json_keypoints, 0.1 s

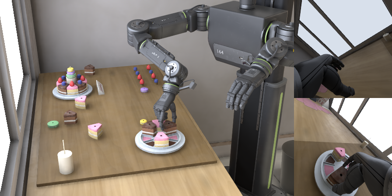R 505 13 65, -1 17 -99, 100 10 0, 36, tips 13 6 104, 12 72 105, 5 36 61, -9 34 52, -19 34 48. L 543 331 271, 37 2 -93, -93 -5 -37, 60, tips 13 -3 105, 17 -76 105, 4 -75 105, -10 -76 102, -23 -77 91. Base. Camera 1438 951 803, -60 -68 -43, -74 67 -1
{"right": {"points": [506.8, -7.7, 183.0, 477.7, 10.0, 64.6, 533.0, 15.4, 64.9], "thumb": [12.6, 5.9, 104.1], "index": [12.0, 72.0, 105.1], "middle": [5.4, 36.4, 60.6], "ring": [-8.6, 34.0, 51.8], "little": [-18.5, 33.8, 47.5]}, "left": {"points": [498.8, 329.1, 382.5, 506.4, 329.2, 256.3, 580.4, 333.2, 286.0], "thumb": [12.8, -3.0, 104.6], "index": [17.5, -75.6, 105.3], "middle": [3.7, -75.4, 105.4], "ring": [-10.3, -76.1, 102.2], "little": [-22.9, -77.2, 90.6]}, "base": [0.0, 0.0, 0.000]}

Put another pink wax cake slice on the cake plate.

{"right": {"points": [511.5, -13.5, 203.2, 482.1, 5.0, 84.9, 538.1, 10.5, 85.3], "thumb": [12.4, 6.0, 104.1], "index": [12.1, 72.2, 105.1], "middle": [5.4, 36.3, 62.1], "ring": [-8.7, 33.9, 53.6], "little": [-18.4, 33.8, 48.5]}, "left": {"points": [498.6, 328.9, 382.6, 506.2, 329.2, 256.4, 580.2, 333.1, 286.1]}}
